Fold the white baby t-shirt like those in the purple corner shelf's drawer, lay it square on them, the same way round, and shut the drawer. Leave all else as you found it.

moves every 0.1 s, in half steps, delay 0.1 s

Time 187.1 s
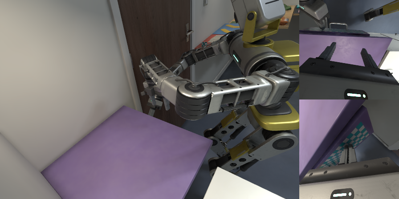C535 R478662426457571444460540582002e553609505 L499619401510599494569489428078e521566338

R484484490
R482482489497502505500
R484484488497502505500
R484488488
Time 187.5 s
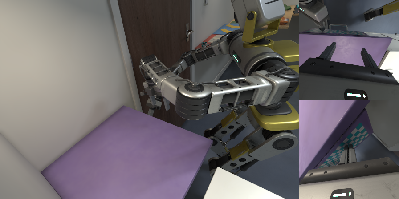C535 R477661424456570444459540582002e552608504 L499619401510599494569488428078e521566338

R485488486
R485488486
R485488489
R486488491
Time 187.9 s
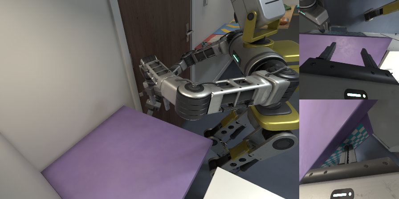C535 R475661423456570444459540582002e551609502 L499619401510599494569488428078e521566338

R488488492
R488488489
R488488489
R488488489
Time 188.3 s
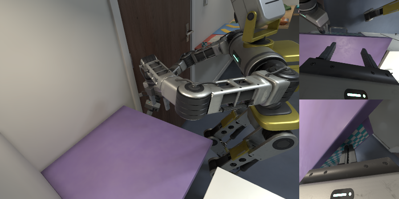C535 R474661421456570444459540582002e550609500 L499619401510599494569489428078e521566338

R485488486
R484488485
R500500500500500500500
hold
hold
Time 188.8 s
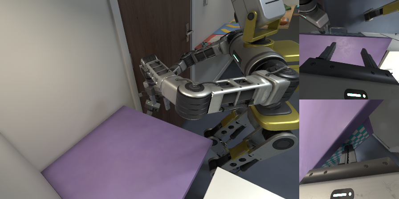C535 R474661422457571444459540582002e550608500 L499619401510599494569488428078e521566338

hold
hold
hold
R505498506
R515492517500500500505
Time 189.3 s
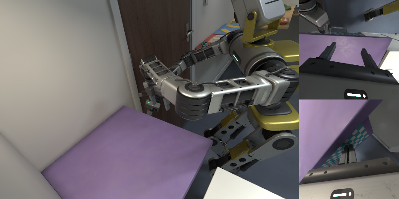C535 R474661422456571444459540582002e550608501 L499619401510599494569489428078e521567338

R525486531502500499500
R533482540502500499505
R540478545503500497500
R542472545505500496524
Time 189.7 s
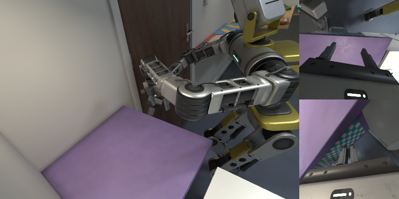C535 R480658429457571445459539583009e555606510 L499619401510599494569489428078e521566338

R542468545509498495500
R545468543513496494524
R550466539515494492500
R552462535515494492523
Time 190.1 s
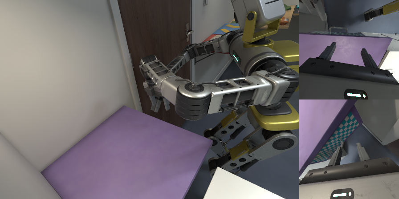C535 R490651438461577450459535585057e561599520 L499619401510599494569489428078e521566338

R552460532515494492500
R553458528515494492519
R551458522513496494500
R544462517513496494510
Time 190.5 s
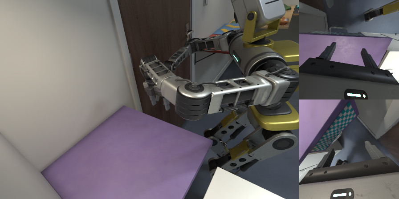C535 R500644444466583456458528586101e564594525 L499619401510599494569489428078e521566338

R535470512509496495500
R525478507506498495500
R514488504503498497500
hold
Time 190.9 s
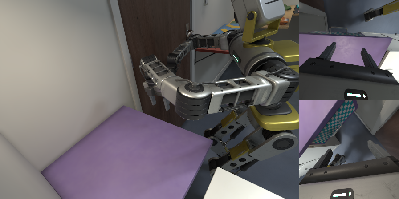C535 R508636447470587462457523587110e566589528 L499619401510599494569489428078e521566338

hold
hold
hold
hold
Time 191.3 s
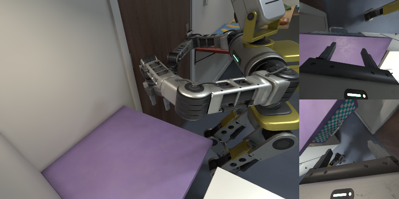C535 R509636447470587462456523587110e566589528 L499619401510599494569489428078e521566338

hold
hold
hold
hold
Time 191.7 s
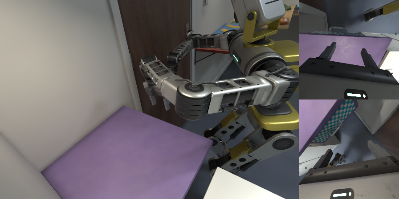C535 R509636447470587462456523587110e566589528 L499619401510599494569489428078e521566338

done
